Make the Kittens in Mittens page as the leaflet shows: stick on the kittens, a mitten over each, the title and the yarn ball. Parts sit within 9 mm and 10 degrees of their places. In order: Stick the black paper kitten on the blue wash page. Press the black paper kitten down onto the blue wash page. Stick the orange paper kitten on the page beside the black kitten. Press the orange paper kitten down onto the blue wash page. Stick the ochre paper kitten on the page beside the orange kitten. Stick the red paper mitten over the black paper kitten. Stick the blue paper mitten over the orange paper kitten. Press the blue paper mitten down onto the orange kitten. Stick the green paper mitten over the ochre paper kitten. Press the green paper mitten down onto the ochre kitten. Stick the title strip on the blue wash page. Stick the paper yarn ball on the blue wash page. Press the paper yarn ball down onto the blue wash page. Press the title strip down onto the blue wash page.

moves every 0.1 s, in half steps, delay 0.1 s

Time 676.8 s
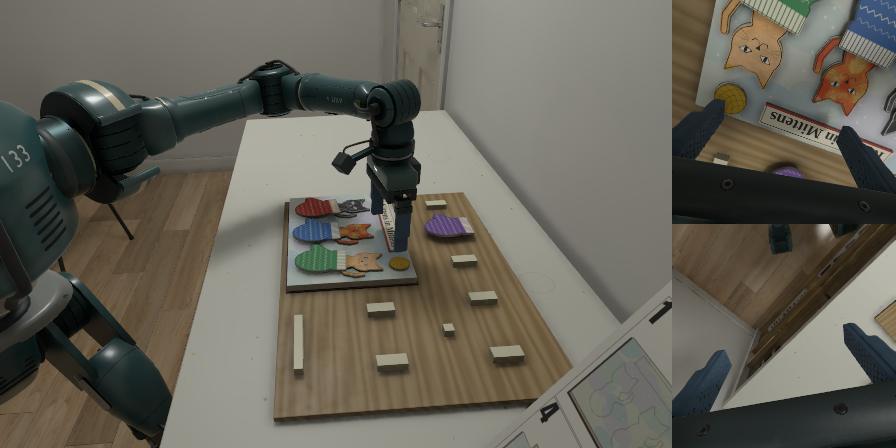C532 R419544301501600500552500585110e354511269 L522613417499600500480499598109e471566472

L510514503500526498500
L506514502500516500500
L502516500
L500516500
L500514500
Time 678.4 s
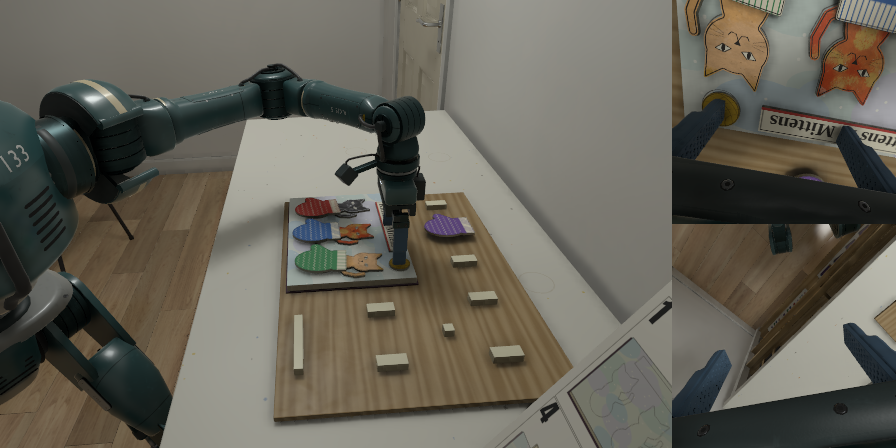C532 R419544301501600500552500585110e354511269 L524619418500600500496500600109e471568471

hold
L500496500
L498474500
L494436500
L486406503
L476400508
L469406510500500500500
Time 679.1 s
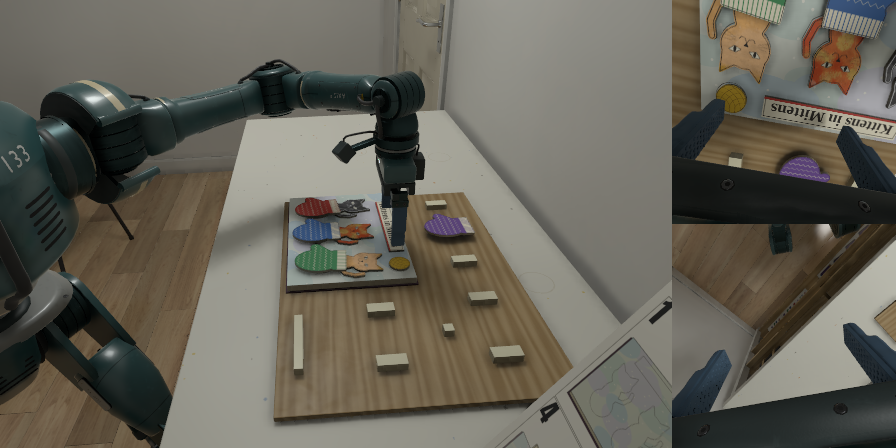C532 R419544301501600500552500585110e354511269 L522607418500600500496500600109e471566471

L471430510
L478456505
L488480503
hold
hold
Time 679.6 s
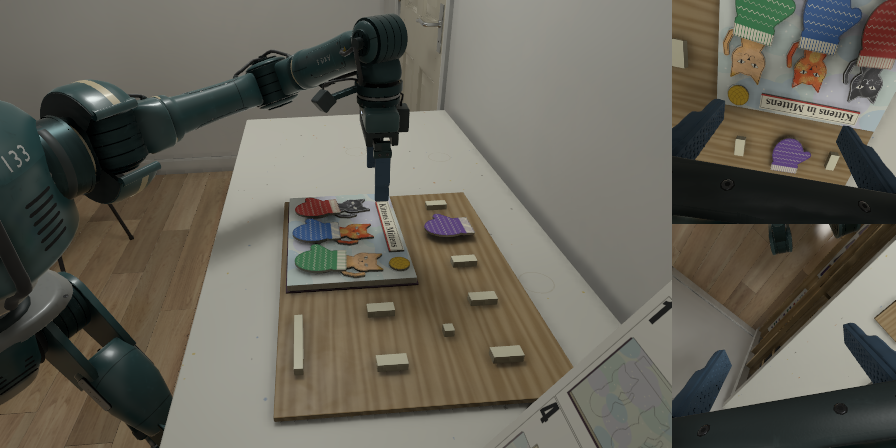C532 R419544301501600500552500585110e354511269 L516590420500600500496500600109e470563472

hold
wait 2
L500502498e496490502
Le498494502
hold
hold
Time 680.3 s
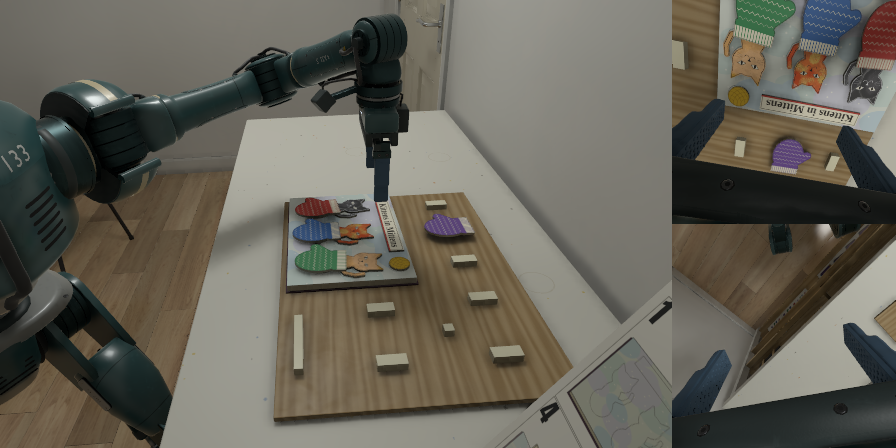C532 R419544301501600500552500585110e354510269 L516590420500600500496500600109e470562472

hold
hold
hold
hold
hold
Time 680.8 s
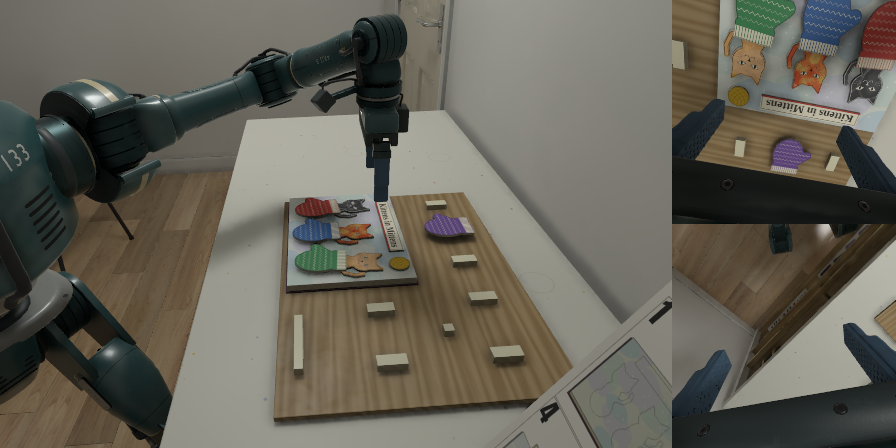C532 R419544301501600500552500585110e354510269 L516591420500600500496500600109e470562472

hold
hold
hold
hold
hold
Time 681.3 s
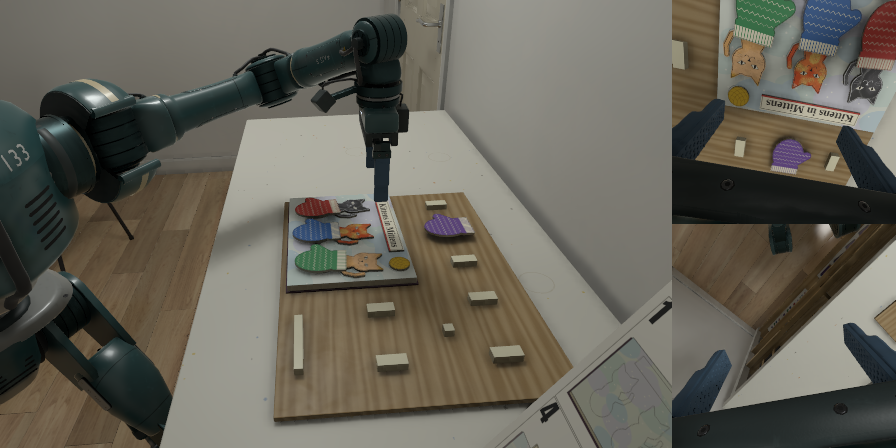C532 R419544301501600500552500585110e354510269 L516591420500600500496500600109e470562472

done
